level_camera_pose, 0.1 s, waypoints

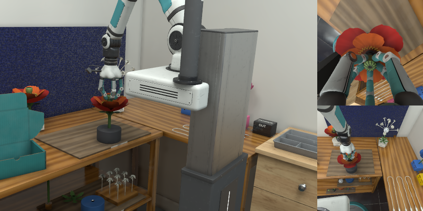R -200 417 1629, 0 100 0, 74 0 67, 26, tips 0 -21 147, 20 -6 146, 12 17 147, -13 17 147, -20 -6 146. Camera 641, 2 26 96, 100 -6 0
R450604657500600500574500567026t500500500i500500500m500500500r500500500l500500500

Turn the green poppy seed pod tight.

R450604657500600500596500528012t500511494i487505494m492487493r508487493l513504493
